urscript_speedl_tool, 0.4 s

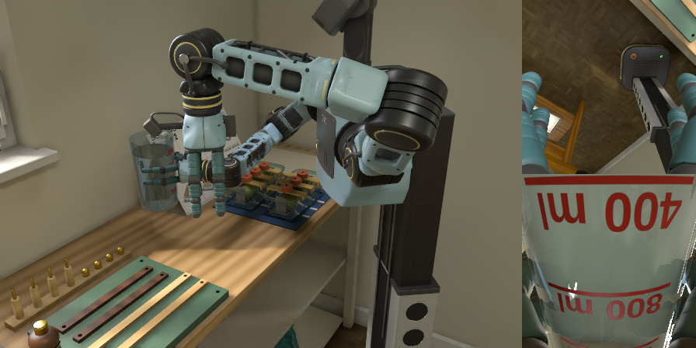R -314 576 1342, -98 1 22, -22 0 -98, 112, tips 19 -63 131, 19 65 130, -19 66 130, -19 -65 130. L -92 359 741, 0 100 0, -9 0 100, 112, tips 19 66 131, 19 -66 131, -19 -66 131, -19 66 131. Base. Camera 824, -1 41 91, 100 2 0

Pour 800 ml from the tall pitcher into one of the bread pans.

speedl(in_tool([0.000, 0.002, 0.000, 0.00, 0.00, 0.00]), a=5) # right
rq_move(34) # right
set_thumb([0.000, 0.000, 0.000]) # right
set_index([0.000, 0.000, 0.000]) # right
set_middle([0.000, 0.000, 0.000]) # right
set_ring([0.000, 0.000, 0.000]) # right
speedl(in_tool([0.000, -0.003, 0.001, 0.00, 0.00, 0.00]), a=5) # left
rq_move(0) # left
set_thumb([0.000, 0.000, 0.000]) # left
set_index([0.000, 0.000, 0.000]) # left
set_middle([0.000, 0.000, 0.000]) # left
set_ring([0.000, 0.000, 0.000]) # left
set_base([-0.003, -0.006, -0.018])
